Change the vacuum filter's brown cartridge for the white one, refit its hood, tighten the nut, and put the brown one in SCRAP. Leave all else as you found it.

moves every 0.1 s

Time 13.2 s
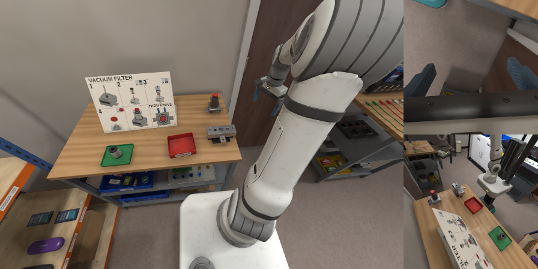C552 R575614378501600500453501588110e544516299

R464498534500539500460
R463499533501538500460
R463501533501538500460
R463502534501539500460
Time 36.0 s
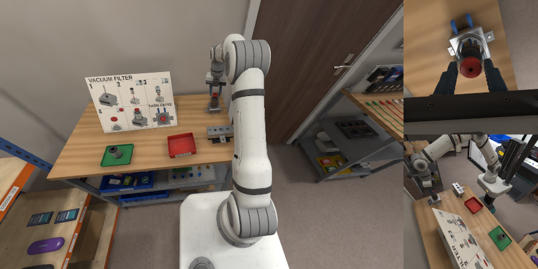C552 R522632427500600500596500471040e527541339

R500500500500558499500
R500500500500558500500
R501500500500558500500
R501499500500559500500
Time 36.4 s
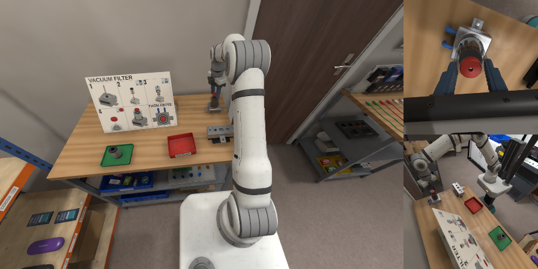C552 R522632427500600500540500408040e527542339

R500500500501559499500
R499500500500558499500
R499500499500558500500
R500500500500558500500
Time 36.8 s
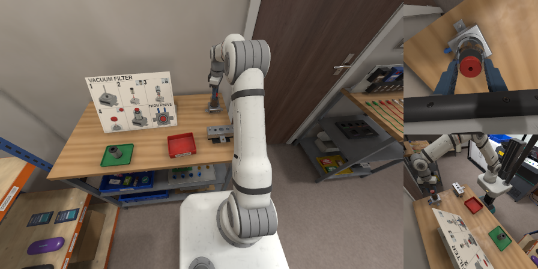C552 R522632427500600500456500410040e527542339

R501499500501558500500
R500499500501558500500
R500500499500558500500
R500500500500558500500
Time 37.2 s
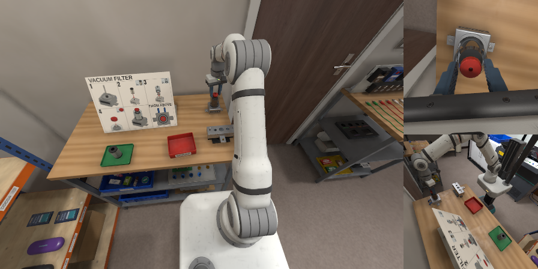C552 R522632427500600500403500476040e527541339

R500500500500559500500
R500499500500559500500
R500500500500558500500
R500500500500558500500
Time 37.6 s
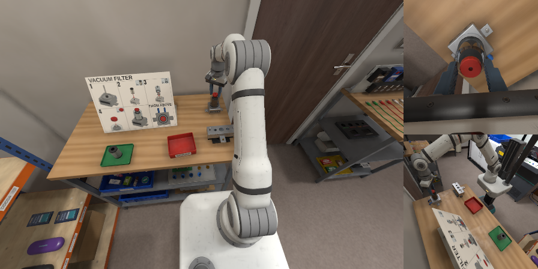C552 R522632427500600500419500559040e527541339

R500500499500558500500
R500499499500558499500
R500500500500558499500
R500500500501558500500
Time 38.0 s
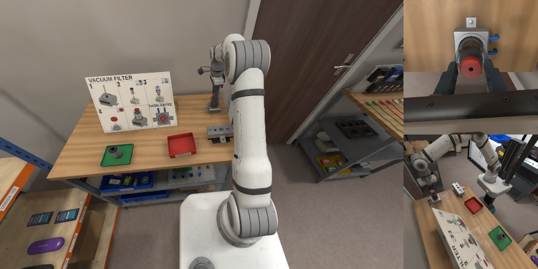C552 R522632427500600500493500600040e527542339

R500500500501558500500
R500499500500559500500
R500500500500559500500
R500500500500554499481
